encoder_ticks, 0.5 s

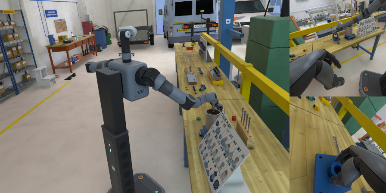R joints 34 38 -43 65 34 -42 32, 698 -296 64, 0 0 -100, 100 2 0, 42, tips 17 17 124, 26 75 125, 6 76 125, -13 40 61. L joints -39 77 35 118 124 -77 -37, 337 379 283, -33 -27 -90, -65 76 1, 15, tips 17 -24 124, 25 -69 125, 6 -44 75, -13 -40 67. Torso joints 802. Base. Camera -718 -1245 933, 54 75 -38, 79 -61 -7
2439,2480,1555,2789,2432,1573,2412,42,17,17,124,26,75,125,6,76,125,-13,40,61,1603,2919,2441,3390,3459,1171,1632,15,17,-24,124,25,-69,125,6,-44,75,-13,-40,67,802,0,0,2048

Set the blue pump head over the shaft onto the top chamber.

2435,2504,1568,2842,2435,1538,2421,28,21,55,111,24,55,120,6,56,118,-13,41,58,1598,2914,2446,3392,3458,1169,1630,16,17,-24,124,25,-69,125,6,-43,75,-13,-40,67,802,0,0,2048
